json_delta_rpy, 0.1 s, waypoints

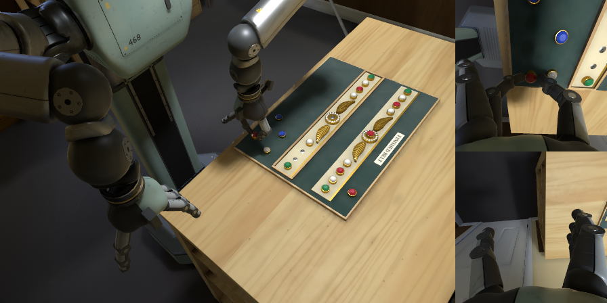R 510 -328 263, 0 0 -100, 0 100 0, 126, tips 0 -75 145, 23 74 147, 0 74 147, -23 74 147. L 365 77 57, 1 0 -100, 100 1 1, 19, tips 0 19 145, 23 -95 136, 0 -18 146, -23 -100 132. Base. Camera 849 -377 822, -51 36 -78, 71 69 -15

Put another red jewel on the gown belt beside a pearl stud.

{"right": {"position": {"x": 0.0, "y": 0.4, "z": -0.2}, "rotation": {"roll": -0.1, "pitch": 0.0, "yaw": 0.0}}, "left": {"position": {"x": 19.8, "y": 6.5, "z": 6.3}, "rotation": {"roll": -0.2, "pitch": 0.2, "yaw": -0.1}, "grip": 0.12, "thumb": {"thumb_x": 0.0, "thumb_y": -2.5, "thumb_z": 0.0}, "index": {"index_x": 0.0, "index_y": -4.2, "index_z": -4.3}, "middle": {"middle_x": 0.0, "middle_y": 1.9, "middle_z": -0.6}, "ring": {"ring_x": 0.0, "ring_y": -0.2, "ring_z": -0.1}}}
